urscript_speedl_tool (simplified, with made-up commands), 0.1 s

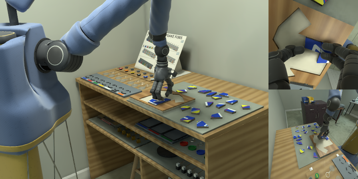R 115 672 1744, 0 100 -1, -62 -1 -79, 46, tips 0 -36 161, 15 33 161, -15 33 160. Base. Camera 1579, -2 33 94, 100 7 0

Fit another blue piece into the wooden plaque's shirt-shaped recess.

speedl(in_tool([0.136, -0.059, -0.027, 0.00, 0.00, 0.35]), a=5)
rq_move(174)
set_thumb([0.000, 0.000, 0.000])
set_index([0.000, 0.000, 0.000])
set_middle([0.000, 0.000, 0.000])
set_base([0.000, 0.000, 0.00])
